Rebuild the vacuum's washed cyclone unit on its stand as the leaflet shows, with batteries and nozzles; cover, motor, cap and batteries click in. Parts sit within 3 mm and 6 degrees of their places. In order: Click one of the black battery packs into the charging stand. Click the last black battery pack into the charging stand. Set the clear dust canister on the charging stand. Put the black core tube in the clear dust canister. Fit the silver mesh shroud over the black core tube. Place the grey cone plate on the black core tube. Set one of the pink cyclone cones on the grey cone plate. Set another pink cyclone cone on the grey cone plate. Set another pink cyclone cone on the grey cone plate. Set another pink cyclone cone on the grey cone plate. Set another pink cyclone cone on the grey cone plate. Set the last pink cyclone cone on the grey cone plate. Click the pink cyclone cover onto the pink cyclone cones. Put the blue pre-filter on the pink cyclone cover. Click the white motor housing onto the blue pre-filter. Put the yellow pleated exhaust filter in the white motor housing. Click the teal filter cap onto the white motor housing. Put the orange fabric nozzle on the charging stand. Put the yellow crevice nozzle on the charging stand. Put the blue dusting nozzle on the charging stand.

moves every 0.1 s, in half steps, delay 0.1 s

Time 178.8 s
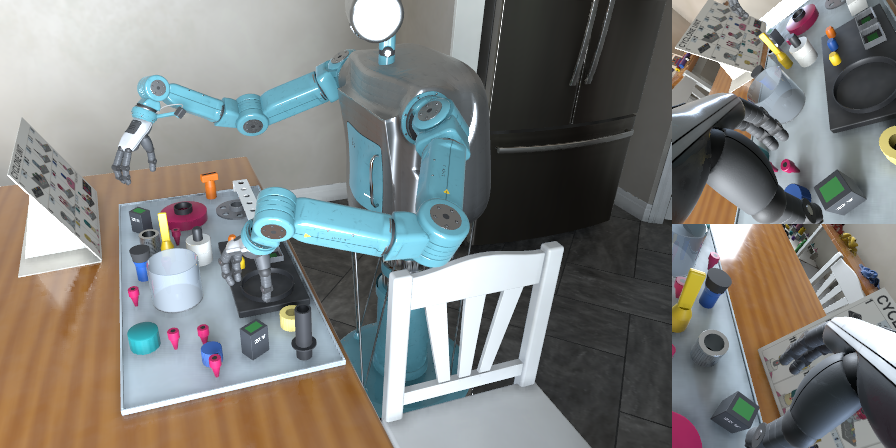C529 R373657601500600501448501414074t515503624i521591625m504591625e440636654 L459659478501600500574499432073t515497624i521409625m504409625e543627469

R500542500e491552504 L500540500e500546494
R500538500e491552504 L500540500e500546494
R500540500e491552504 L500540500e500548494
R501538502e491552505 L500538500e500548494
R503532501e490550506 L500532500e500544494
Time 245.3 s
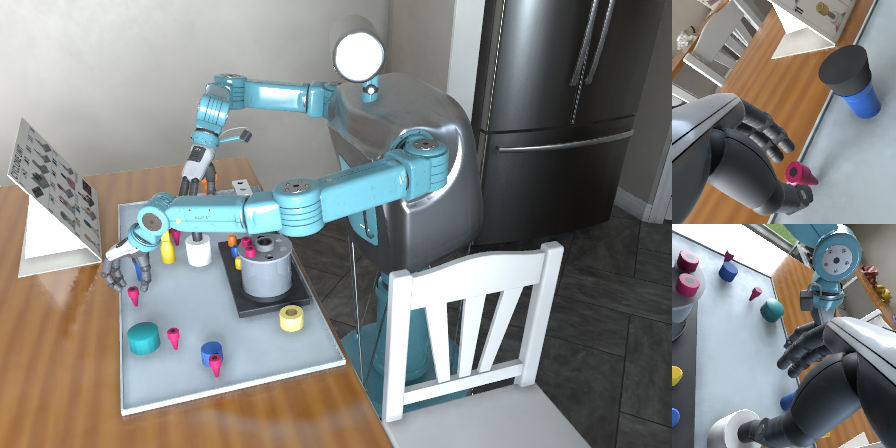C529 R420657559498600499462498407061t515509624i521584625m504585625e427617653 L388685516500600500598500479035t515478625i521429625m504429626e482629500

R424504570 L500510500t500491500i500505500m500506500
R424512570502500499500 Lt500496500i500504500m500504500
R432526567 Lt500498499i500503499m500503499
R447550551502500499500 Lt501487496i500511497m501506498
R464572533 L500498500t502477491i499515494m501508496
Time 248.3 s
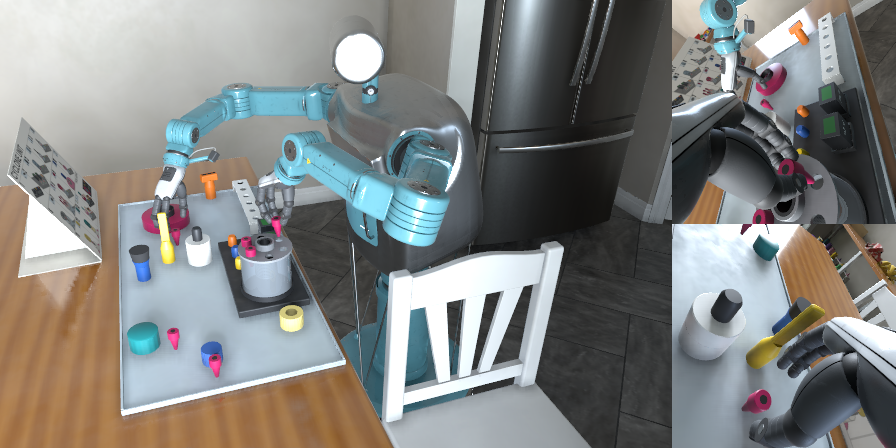C529 R397679580500600500462500407061t515509624i521584625m504585625e430630671 L468654536500600500574500433015t516469624i521440625m504437626e533613465

Lt500495499i500504499m500503499
Lt500496499i500503499
L504504500501500508500t500496499i500502500m500502499
L507510502501500515500t500497499i499501500
L507516502
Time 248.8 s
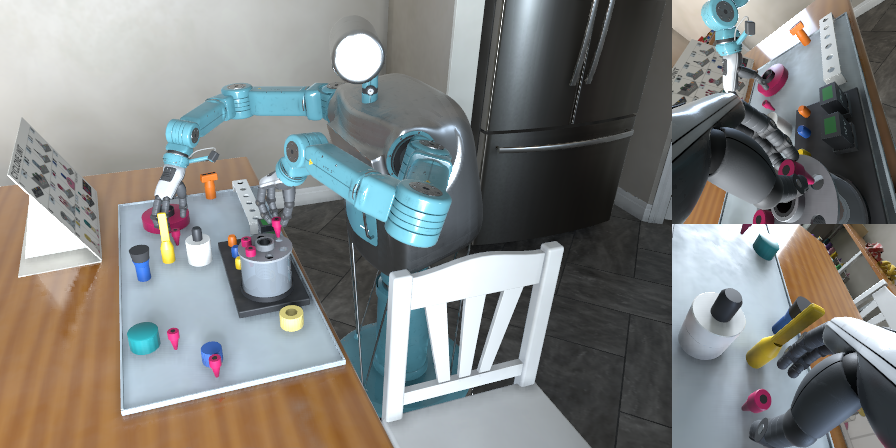C529 R397679580500600500463500407061t515509624i521584625m504585625e430630671 L469654536495600500574504433016t515470624i521440625m504438626e535614464

L503522501500500504500
L500534500
L502542499t500496499
L500534500t500495499i500502499
L500520500
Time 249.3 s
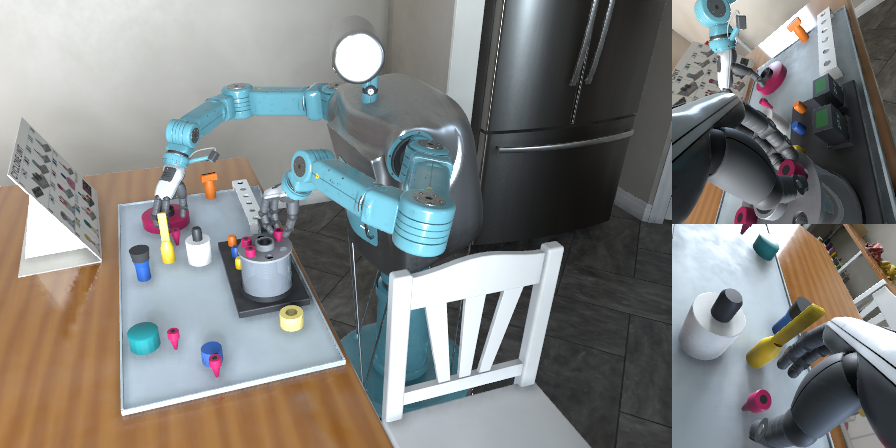C529 R397679580500600500462500407061t515509624i521584625m504585625e430630671 L469662536493600500574505433017t515470624i521440625m504438625e536617464

hold
L500502500t500494499i500503499
Lt500491498i500505499m501504499
Lt500490497i500506498m501504498
R500504500t500504500i500497500m500497500 Lt500493498i500504499m500503499
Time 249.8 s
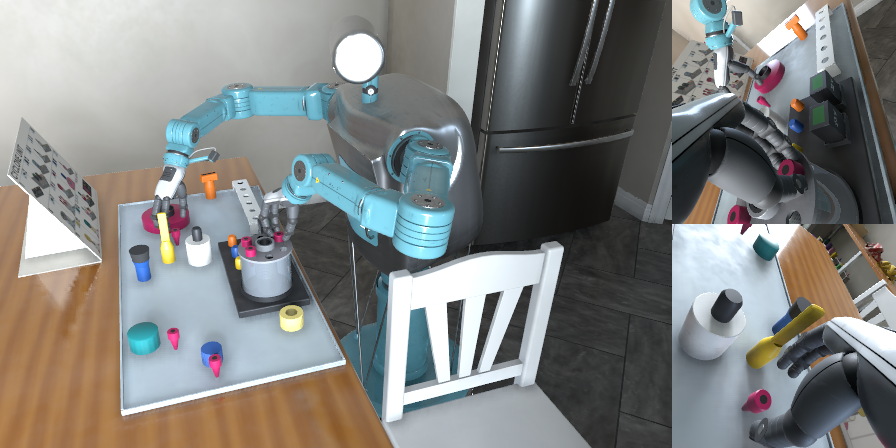C529 R397679580500600500462500407061t515509624i521584625m504585625e430630671 L469664536493600500574505433016t515469624i521440625m504438626e536618464

R499516498t500510500i500491500m500492500 L500500500t500498500i500501500m500501500
R499530498t500513500i500488500m500488500 Lt500501500i500499500m499499500
R499532498t500512500i500488500m500488500 Lt500502500i500498500m500499500
R500526500t500510500i500488500m500488500 L500496500t500502500i500497500m500498500
R499516498t500509500i500489500m500488500 L499484498t500503500i500497500m500497500
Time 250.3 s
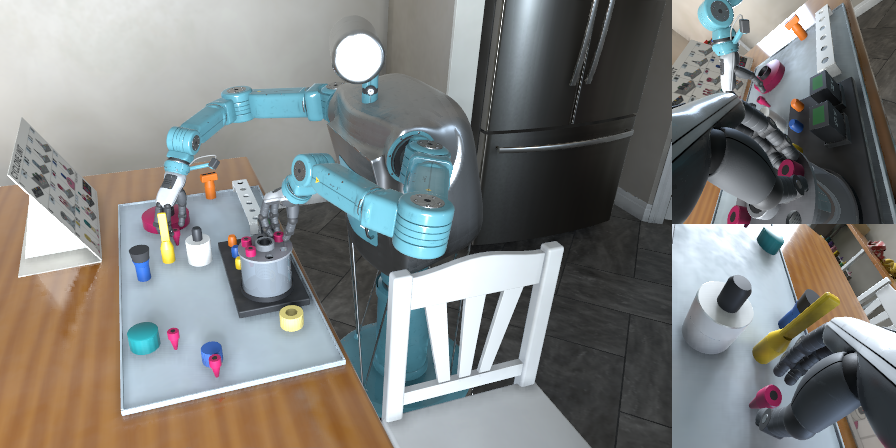C529 R397685580500600500463500407032t515523624i521570625m504571625e430633670 L469663536493600500574505433019t515471624i521438625m504436626e536618464

R499510498t500508500i500495500m500495500 L497472493t500506500i500493500m500493500
R500506500t500503500i500496500m500495500 L489466470500494500500t500511500i500488500m500489499
Rt500503500 L480468443502486499500t500515500i500483500m500485499
R500500500t501513496i499490497m500494498 L472482421501478497500t500515500i500484500m500485500
R500496500t503527489i499482493m500491496 L466498406499472496500t500510500e533502496
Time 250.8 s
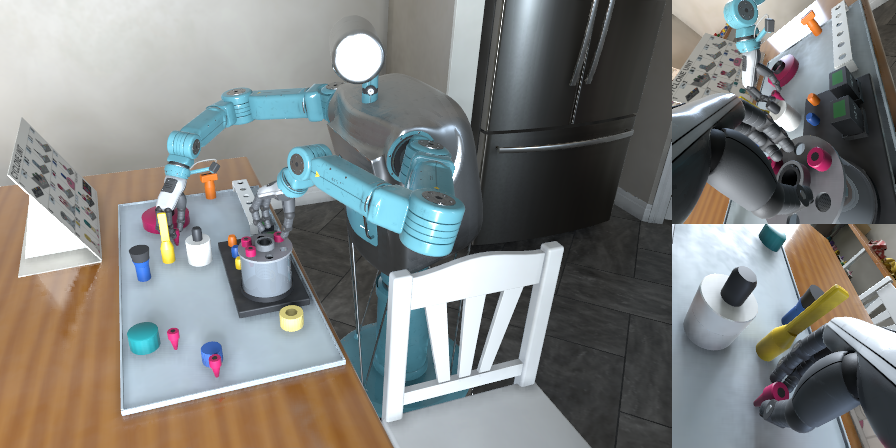C529 R397687580500600500463500407019t515529625i521563625m504563625e430633670 L466656528493600501579506438046t515484624i521423625m504422625e540617463

R500482500t504530487i499480492m500490495 L465508402499468496500e529500497
R500462500t502523491i499485494m500492497 L467514403499464498500
R501438497t501513496i499490497m501494498 L468522405499464498500
R505422496t501510497i498493498 L467530408501462497500
R520410484t501507497i499494498m501496498 L467536410501462497500
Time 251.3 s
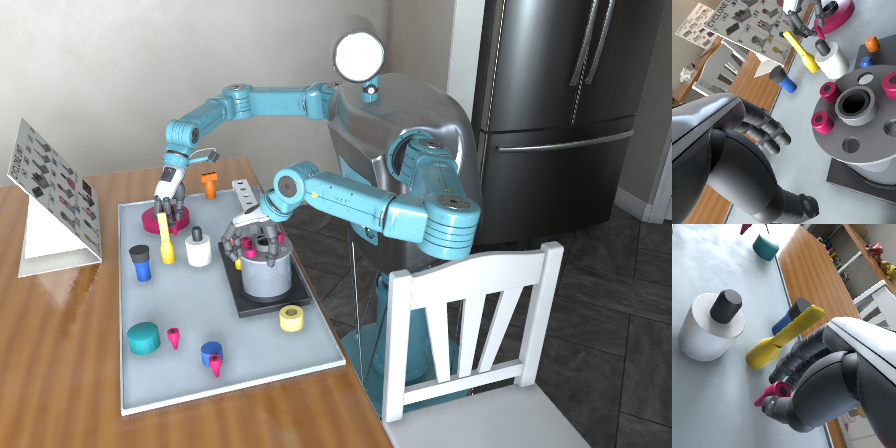C529 R397675580500600500462500407015t515533624i522561625m504563625e430628670 L456661500497600499595503469060t515491624i522416625m504415626e546619463

R537408473t500505499i499496499m500497499e495452487 L467540410499464498500
R556424457t500504499i499497499m500498499e494454472 L467544410499464498500
R568444448t500507499i499496499m500497499e493466466 L467546410499466498500
R580462441t501510497i499494498m501496498e493472453 L468542412499470498500
R585474437t501512496m501495498e493476449 L472542416499472498500
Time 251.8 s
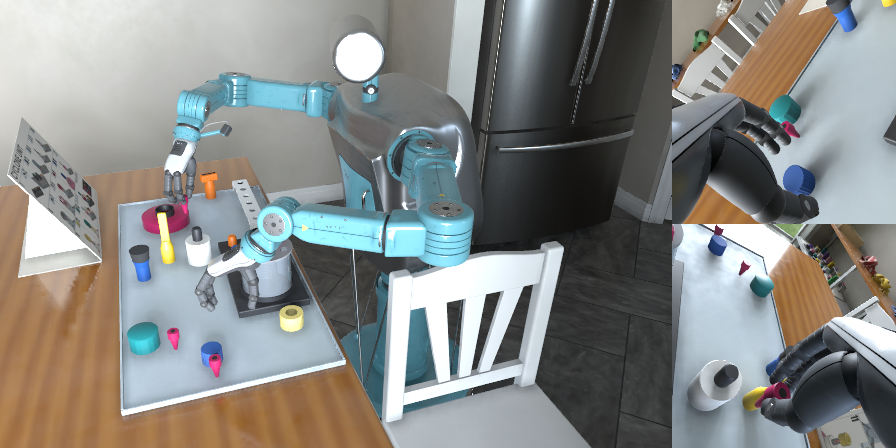C529 R410658570500600500462500407016t515531624i521561625m504563625e428619665 L449671478499600500600501497060t515491624i522416625m504415626e545621463

R584478435t501512496i500493497e495476442 L475534428500478500500
R584478435t501512496i500492497e498476432 L478530442500484500500
R586478435t501515496i500491497m500494498e501472431 L483522455500490500500
R587478437t501518494i499490496m500493497 L488516468498494501500
R587478437i499489496m500492497 L494508483
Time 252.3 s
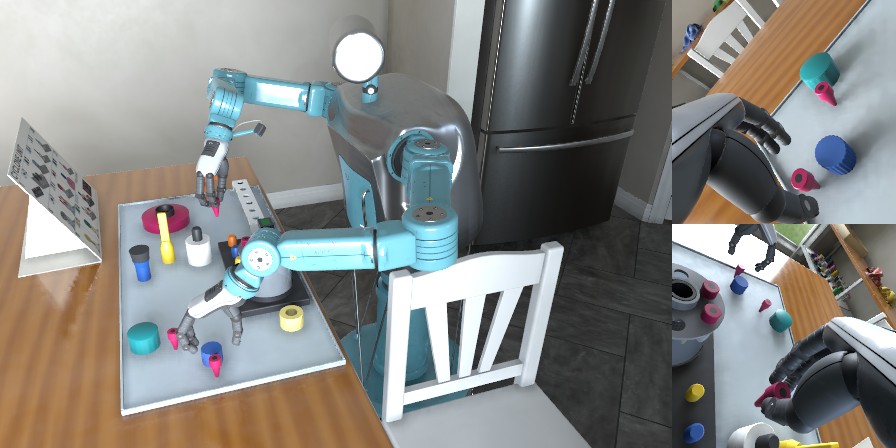C529 R436651551500600500462500407015t515532624i522560624m504563625e428611645 L443679461501600500599499513061t515491624i522416625m504415626e539624463

R587478437t502518494i499488496m500491497
R586480435t502517494i499489497 L500500500500500500500
R584486435
R583498438t501515495i499492497m501493497e533478419
R578508442t501512497i499493498m501495498
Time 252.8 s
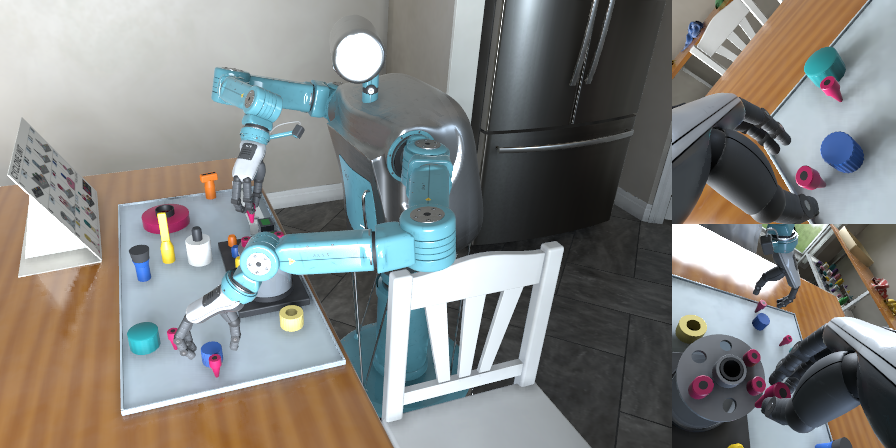C529 R458647534500600501462501407014t515532624i521560625m503562625e434605622 L443680460501600500599499514061t515491624i522416625m504415626e539624463

R565522451t500505499i500497499m501497499
R550532464t500504499i500498499e526498451
R535530474t500504499i500499499m500497499e522488468
R525522482t500503499i499500500m500498499e514490482
R513512491t500504499i499499500m500497499
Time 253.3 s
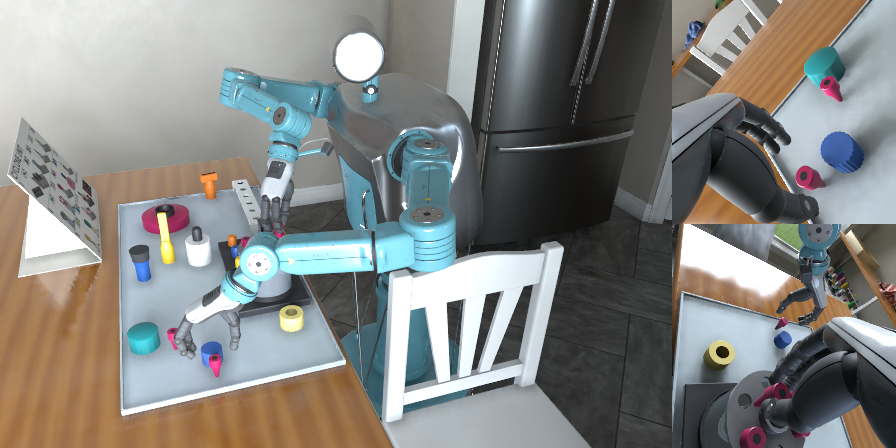C529 R471653525500600501462500407016t515530624i522560625m504562625e441603611 L443680460501600500599500514061t515491624i522416625m504415626e538624463

R503504497t500506499i499497500
Rt500508498i500496498m501496498
hold
Rt500505499i500498499m500496499
R503504501496500501500t500506499i500498500
